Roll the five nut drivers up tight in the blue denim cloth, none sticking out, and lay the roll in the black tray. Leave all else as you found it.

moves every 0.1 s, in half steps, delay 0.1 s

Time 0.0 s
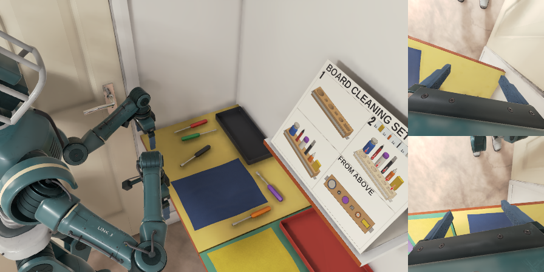C546 R453789448500600500446500584110e458742373 L433804539500600501446499584110e377775496

hold
R500494500 L500494500
R500480500e500482500 L500480500e500482500
R500466500e500464500 L500466500e500464500
R500462500e500458500 L500460500e499456498
R500470500e500466500 L500470500e497466499
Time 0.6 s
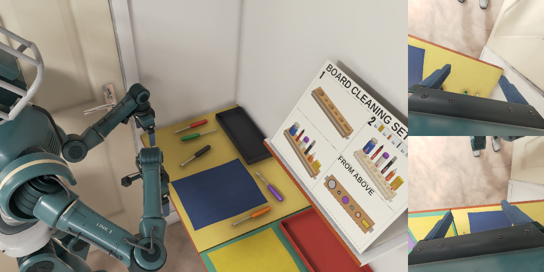C546 R453784448501600500446500584110e458738373 L433798539500600501446499584110e377772496

R500484500 L500484500e498482501
hold
hold
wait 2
B501499500
B505496498
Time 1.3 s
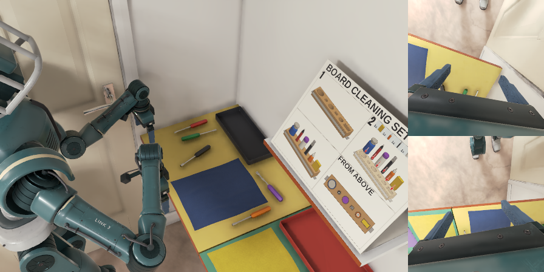C546 R453781448500600500446500584110e458734373 L433795539500600501446499584110e377767496

B512491496
B519485494
B525480493
B531475491
B536471489
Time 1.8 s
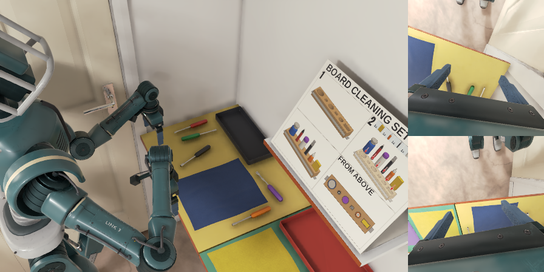C546 R462780445501600500448500585110e466734370 L444795537500600501447499585110e387767495

B540468488
B543465487
B545464486
R500500500 B546463486
B545463486
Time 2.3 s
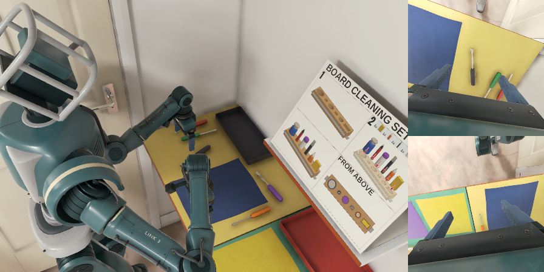C546 R490780437501600500452500588110e490734362 L476795529500600501451499587110e417767490

B544464486
B541466487
B538469488
B534473489
B529477491
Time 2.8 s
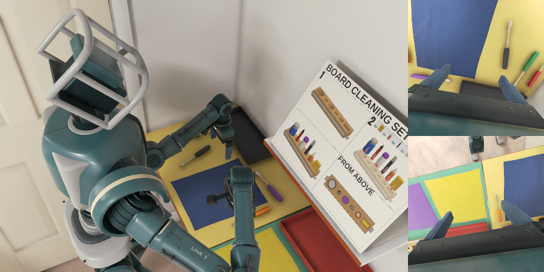C546 R520781426500600500456500590110e516734351 L510795519500600501456499590110e449767482

B523482493
B517487495
B510492497
hold
hold
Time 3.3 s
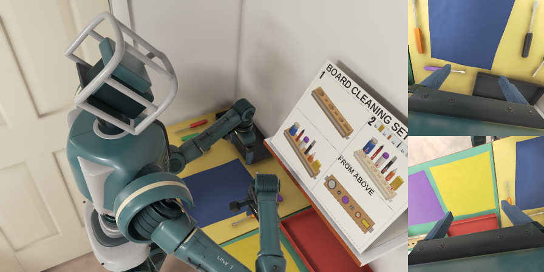C546 R534781420500600500458500591110e528734345 L527796513500600501458499591110e465767478

hold
hold
hold
hold
R495502504502504504500
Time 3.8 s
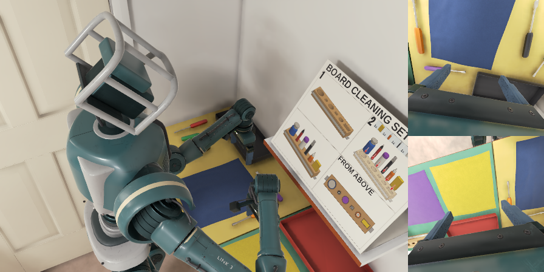C546 R534781420500600500458500591110e528734345 L526795513500600501458499591110e465767478

R485508511506510508500
R474516521511518515500e495508498
R463520530514526522500e495508498
R452522539518538529500e492510497
R442522551520548539500e489516496
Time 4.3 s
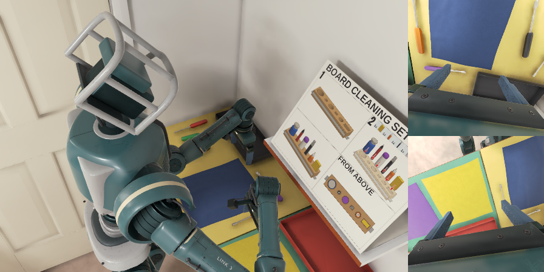C546 R528783424490599507471490595110e527735345 L527795513500600501458499591110e465767478

R436520558520556548500e489518496
R434512563518566555500e487518495
R436504566514576564500e483520492
R442496570510582575500e481522493
R455492571505588583500e479522492
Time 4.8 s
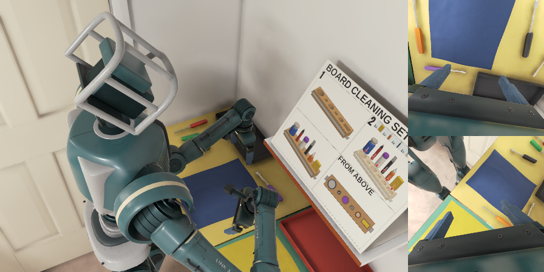C546 R511787440459583537535476591110e524740344 L527795513500600501458499591110e465767478

R472488570500592588500e478522490
R492488565496592592500e476524491
R512494556492592598500e476522491
R530504546488590600500e476520491
R544516533487586598500e476520491
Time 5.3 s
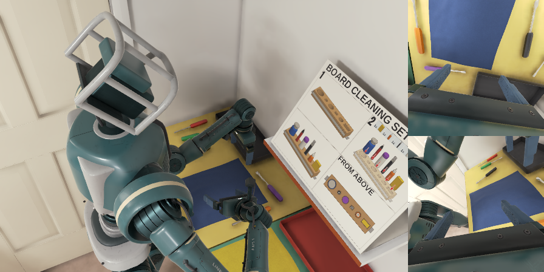C546 R505785458453545576587537532110e518746343 L527795513500600501458499591110e465767478

R551528521488582594500e476520491
R554540508490578588500e476518491
R553546496490572579500e479514492
R549550487490562570500
R540548482492554561500
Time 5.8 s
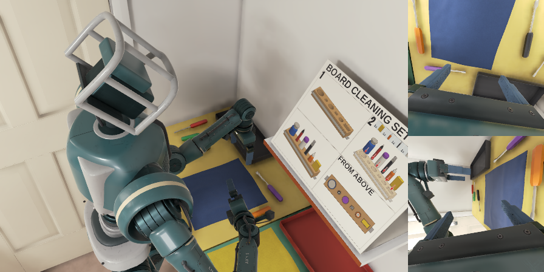C546 R517792463488530595527593475110e512751340 L527795513500600501458499591110e465767478

R531544481493544547500
R522536481494534536500
R516526486497524523500
R507514492499512512500
hold
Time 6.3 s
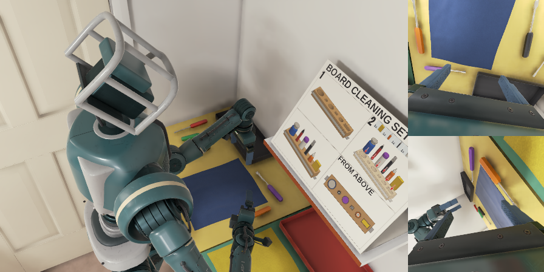C546 R525803459510535593476592468110e509753339 L527795513500600501458499591110e465767478

R502500499
hold
hold
hold
R504496505502504504500
R514492511504514509500
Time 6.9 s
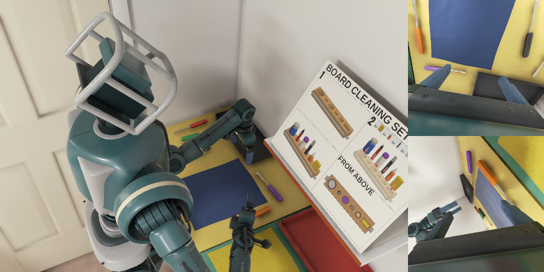C546 R526804458511536593474591468110e509753339 L527795513500600501458499591110e465767478

R524488520508522518500
R534486526511532528500e501516522
R544484529515542537500e502520528
R552482531521550546500e497528532
R557484529527556554500e493532538
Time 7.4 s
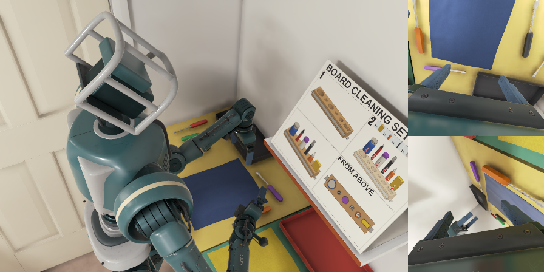C546 R535800465529532590445583489110e509757344 L527795513500600501458499591110e465767478

R558486526530564561500e492534545
R557490520532570567500e490536551
R550498514538574573500e487538554
R541508508542576578500e483536558
R526516504543580579500e480534562
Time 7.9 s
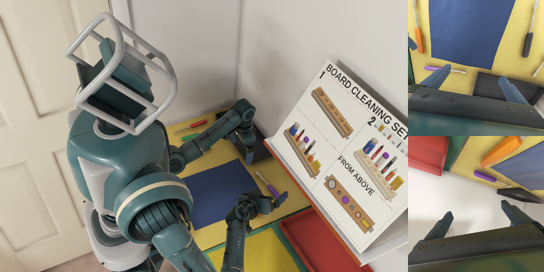C546 R550797471560536571420529552110e506766356 L527795513500600501458499591110e465767478

R511524500541582580500e480532566
R492530497539582581500e480528566
R474532496536582578500e477524565
R459530497531580574500e475520566
R444528497525578570500e475516562
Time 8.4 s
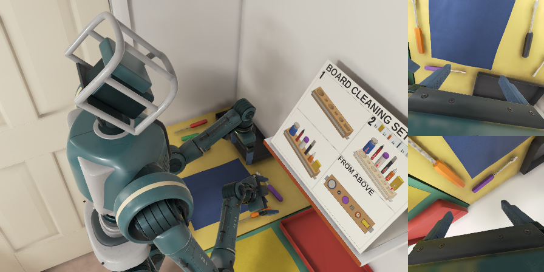C546 R549804471564566540485460590110e500774373 L527795513500600501458499591110e465767478

R436524498518574564500e476514559
R429516499513566558500e476510555
R428510502509560553500e477506550
R433504502504552547500e480504544
R441500500499542538500e483502536
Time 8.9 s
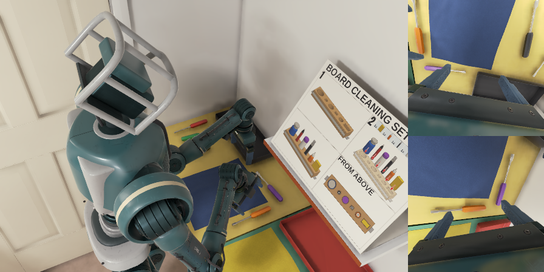C546 R532809470535592518563462568110e494778389 L527795513500600501458499591110e465767478

R452496500498532529500e486502528
R462496499499524522500e489500520
R476496500499516513500e493500514
R489498500498506505500
hold
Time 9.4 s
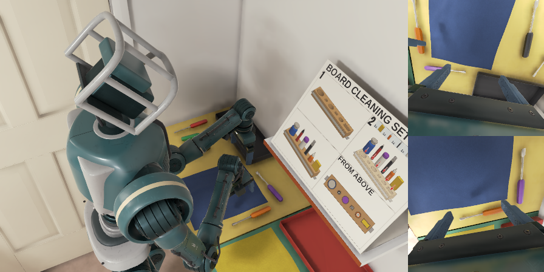C546 R521808470518598511584479550110e490778396 L527795513500600501458499591110e465767478

R500500500500500500500
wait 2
R511506506 L490504518501500502497e491508519
R526514510500500500483 L478510539503500501485e482518537
R547528521501500497500 L459518569505498502500e471524548
R569538530503500497461 L445526593506498504484
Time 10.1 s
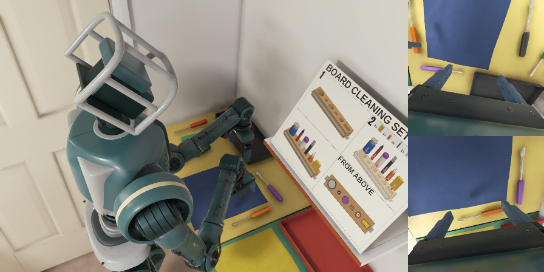C546 R524810471518598511584479551109e491777397 L524796517500600502458498591098e463769482

R593532541505500496500 L435530609506498504500
R610518549505500496460 L431530615508496503484
R615510551504500494466 L431530615509496505500
R607504548504500494473e557442558 L432530616509498505484
R575502534 L432532616509498505500
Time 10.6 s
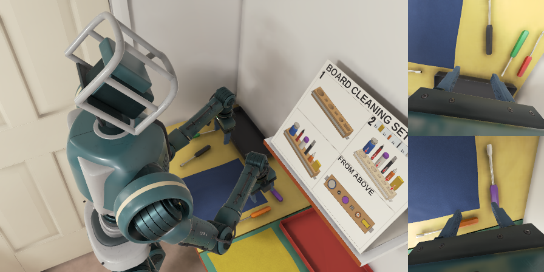C546 R549817482521597513583475550064e502769409 L507804545496600508456491589070e453774497

R541500519503500497500 L431530615509496505484
L432528612509496505500
R505498502 L437526608508498503493
L451520581505498502500
L469512552505498502500
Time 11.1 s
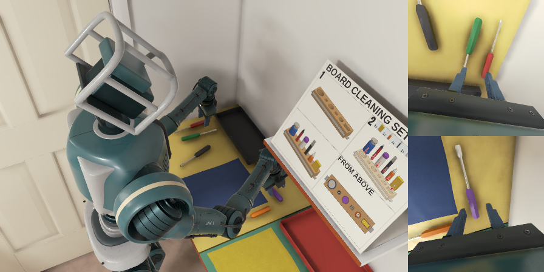C546 R559818487523596514582473550046e508762415 L489812576492598515454483587042e443774513

L487506524
L496502506
hold
hold
L503508501
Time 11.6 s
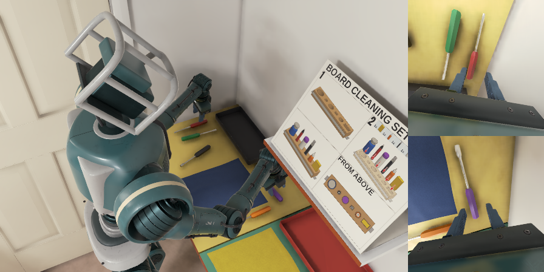C546 R560818488524596514582472550046e508762415 L484813583491598517454480586042e441773517

L507520501500502500500
L510536502
L508546503500502500460
L505544502500500500460
L503536501500500500463
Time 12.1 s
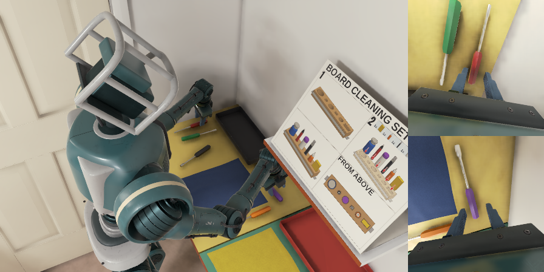C546 R560818487524596514582472550046e508762415 L486822584490598517455480587032e442773517

L500520500
L500506500
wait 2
L499504498
L499498498
R500500500 L499474498
L501450493500502500500
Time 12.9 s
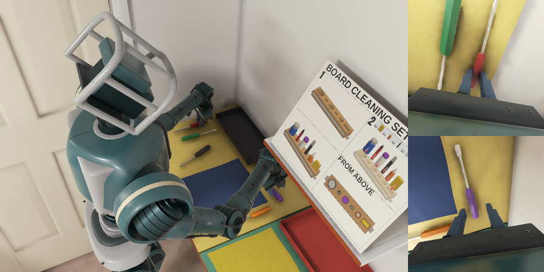C546 R560818487524596514582472550046e508762415 L486825584490598518455480587018e442773517

L507446468498514501500
L516458438495528502500
L522476404491542504500
L529490379489552505500e489522446
L532498367487558506500e487522442
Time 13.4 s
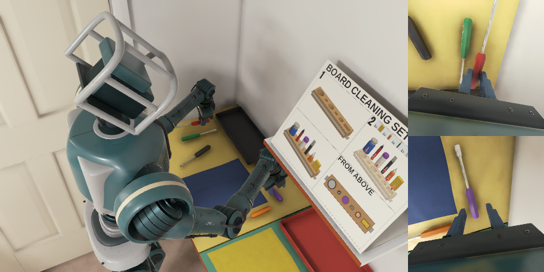C546 R560818487524596514582472550046e508762415 L490814571492598516473482595018e440776512

L534500366487560506500e488516449
L534500366489560505500e487512451
L532500367490560502500
L531498365490560502500
L533498364489560500500
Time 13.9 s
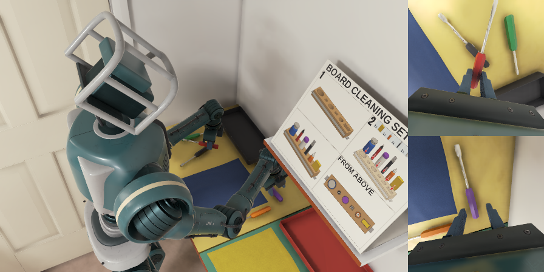C546 R560818487524596514582472550046e508762415 L498813535495599510528492596018e436780498

L534498366489560500500
L534500366489562500500
L534498366491562500500e511500482
L533498369492558497500e517498488
L527498391492548497500e519496494
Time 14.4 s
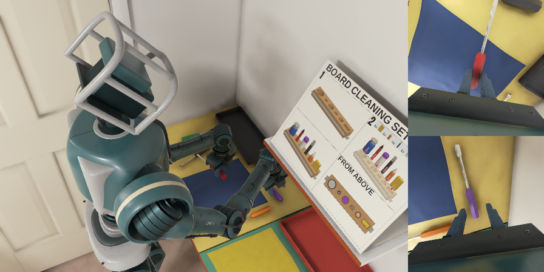C546 R560818487524596514582472550046e508762415 L508813498498600504576499565018e437781490

L520498418495536498500e520494506
L511500456497520499500e512496512
hold
hold
L501500502
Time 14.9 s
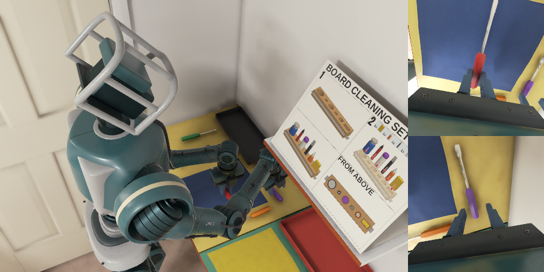C546 R560818487524596514582472550046e508762415 L512813480500600500591500542018e441780490

R500502500 L501502502500500500500
R500510500 L501508502
R500518500500502500477 L500518500
R499530498 L502534499
R499538498500502500460 L502548499500500500510
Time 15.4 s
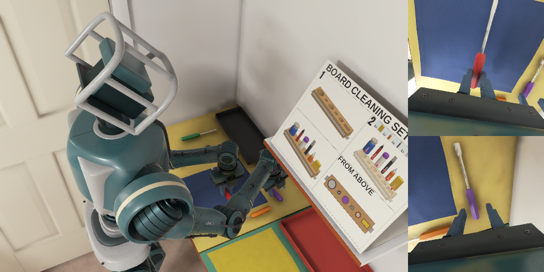C546 R560820487524596514582472549044e508762416 L512815480500600500591500542018e441780490

R499530498500500500465 L500546500500500500507
R500512500 L500538500
L503522501
R500508500 L503506501
L501484502
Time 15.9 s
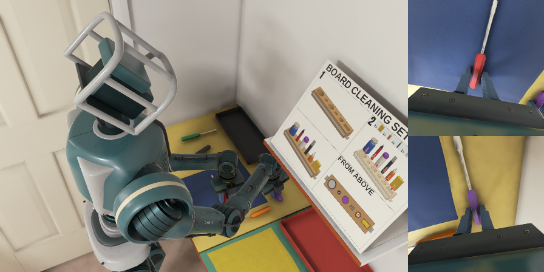C546 R559824487524596514583472549019e507762416 L512825480500600500591500542025e439780490

R499506498 L499468503500498500500
R497494499498498501500 L496456515500486500500
R494480501498492501500 L488454536500468500505
R478468505493470499500 L476468568500440500500
R457468506484446498500 L464484595500416500507e470506492
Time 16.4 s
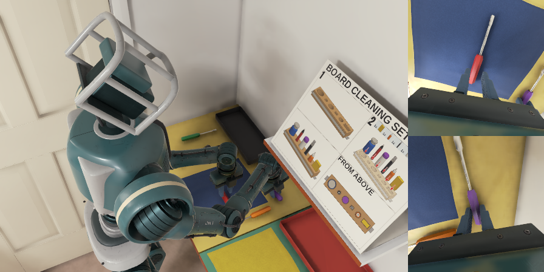C546 R559823487523596514581473551019e507763416 L511817484500600500585500552028e439780491

R439478510479422497500 L457494609500402500500
R429490513477404497500e508500490 L457498614501396502505
R424496512476398500500 L457500618501394502500
R424494512476396500500 L455500619501392502504
R423496513478394501500 L455500619501392502500e507498510
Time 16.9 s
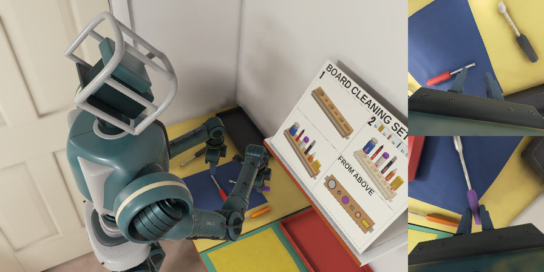C546 R542818490518598511523485596019e508764413 L501814513500600500513500599040e432782489

R423496515481394502500 L457498614501398502500
R423496515482396504500 L467498596501414502500
R423494515482396504500e509484516 L475500571501436502500
R423496513485394505500 L488500536502466499500
R423494513487394506500 L496500511502490499503
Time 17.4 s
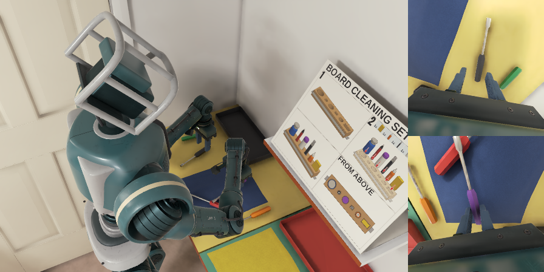C546 R521817494510599506432503573019e509761415 L490814540500600499434500575044e436781492

R423494515490394507500
R425496514490396507500
R429496513493402508500
R440496512494416507500
R461498507496446506500 L500500500
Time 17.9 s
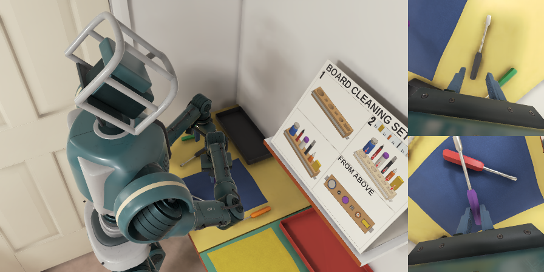C546 R500816497502600501401503484019e509758421 L490814541500600500431500572047e436781492

R482498504497474503500
hold
R498500501500498500500
R500500500
hold
R503500501 L499500503
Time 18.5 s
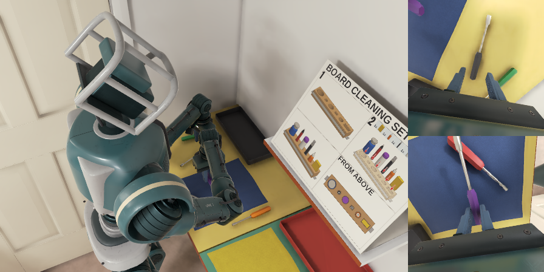C546 R495815498500600500409500458019e508757424 L490814541500600500431500572047e436781492

R510502507 L490500518500508500500
R517506512 L477500537500520500500
R524516520 L457500566500536500500
R528526523 L445500587500548500500
R519536518 L450500580500542500500
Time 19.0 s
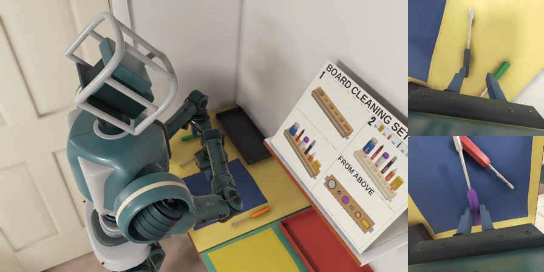C546 R498817500500600499409500458019e507755426 L485813549500600500442500582047e433781499

R510540507502500499510 L464500556500530500500
R503528501502500499508 L481500526500516500500
R502512499
L500500500
hold
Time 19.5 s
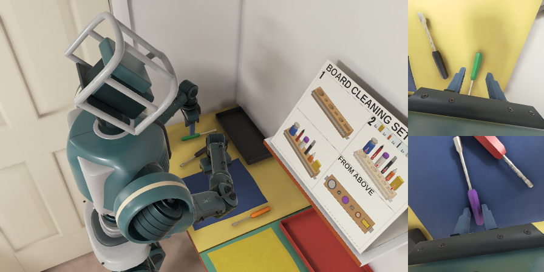C546 R501825503500600500409500458027e504755429 L476813561500600500464500593047e426779509

R500492500
R499480498
R500462491500494500500e525490488
R503450477500484500505
R506456445501460502500
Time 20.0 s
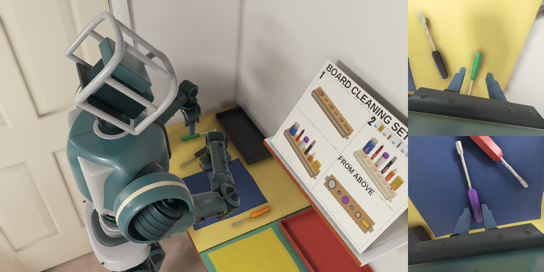C546 R501820502500600500410500457027e507754427 L476813562500600500463500593047e426779509

R509472408499438503508
R510486386498426501500
R510494386498426501500
R507498418499446503500
R504498454499468503500
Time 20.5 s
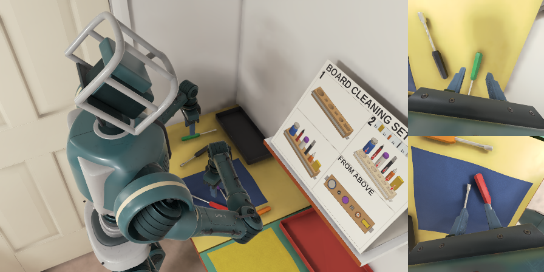C546 R503813479501600501445501417038e522754405 L476813562500600500463500593047e426779509

R501500482498486501500
R499502494
hold
hold
hold
R500508500
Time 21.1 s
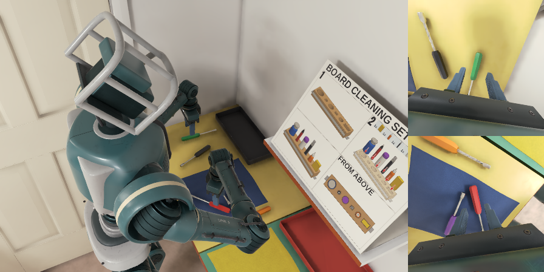C546 R503813472500600500457500410038e525754400 L476813562500600500463500593047e426779509

R500520500
R499536498500502500500
R499546498500504500462
R500546500
R500538500500502500500
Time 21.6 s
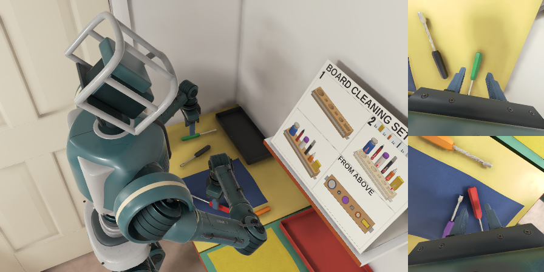C546 R503820472500600500456500410038e523756400 L476813562500600500463500593047e426779509

R499522498
hold
hold
hold
hold
R503502501
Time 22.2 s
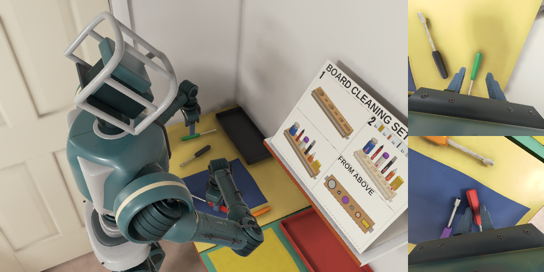C546 R503824472500600500455500411019e521758400 L476813562500600500463500593047e426779509

R501488502500506500500
R500472504500514500500
R499468512502534499500
R498476519499554498500
R495486522499568498500
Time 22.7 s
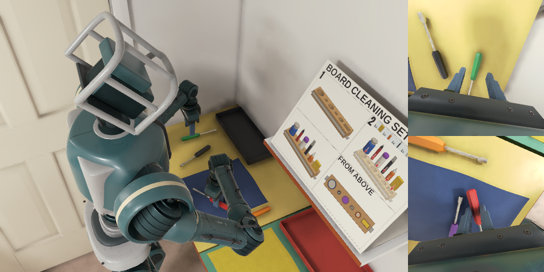C546 R503819474500600500439500420019e521757400 L476813562500600500463500593047e426779509

R496492524499570498500
R496496520502554499500
R498498510500534500500
R500500504500516500500
R499500503
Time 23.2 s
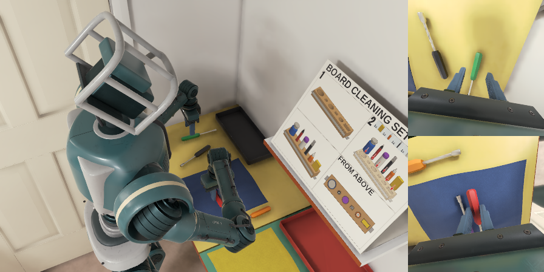C546 R502818478500600500410500456019e516761404 L476813562500600500463500593047e426779509

hold
hold
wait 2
R502508499 L501510502
R502518499 L503520501
R504528500e499500503 L503536501
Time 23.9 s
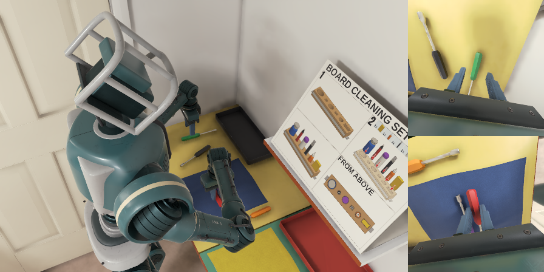C546 R502818479500600500409500458019e516761404 L476814562500600500463500593047e426779509

R508532503500500500510 L503546501500500500460
R511524504500500500508 L504550500500502500460
R509514505 L504544500500502500460
L503526501500500500464
hold
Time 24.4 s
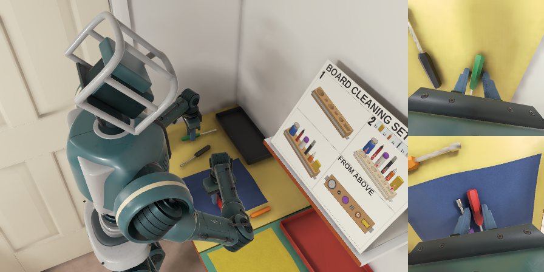C546 R504825480500600500409500458027e515761405 L477825562499600500464500593026e426779508

R500498500 L501504497499500498500
R500494500
R503474501 L501504497
R504456500500496500503 L501500497
R517454494500478500500 L502482499
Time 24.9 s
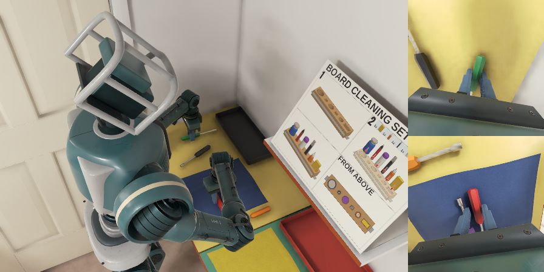C546 R504823480500600500409500458027e516761405 L477826562500600500464500593018e426779508

R536464488500456500506 L501460497500502500500
R562480481501428502500 L503446483500512500500
R577496476501408502505 L508446459500526500500
R586504472501398502500 L511464423500550500500
R588504471501394502504 L516482390500572500500
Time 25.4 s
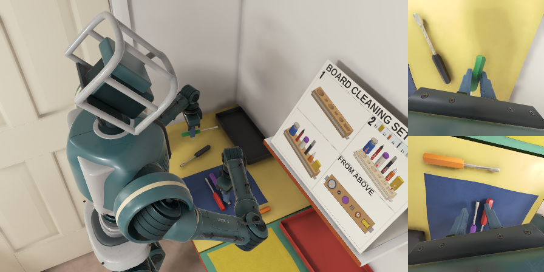C546 R516815476500600500441500419039e525753401 L478816558500600500473500596018e425780508

R587504469501392502500 L520494370500584500500
R584506473501394502503 L522498365498586501500e470506472
R573506476500410500500 L521498363497588499500e478504477
R555504482500430500500 L521498363497590499500
R531500490500460500500 L522498365498588501500
